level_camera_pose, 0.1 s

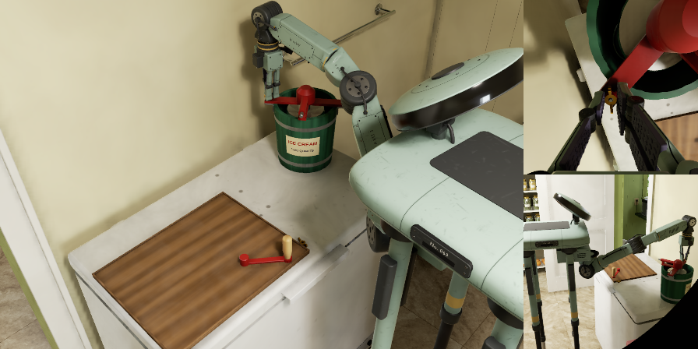R -9 824 1452, 0 100 0, 48 0 -88, 17. Base. Camera 1067, -3 62 78, 100 4 0
R498706613500600500548500412017 B500500500

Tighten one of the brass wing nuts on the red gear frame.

R497706613500600500587500451050
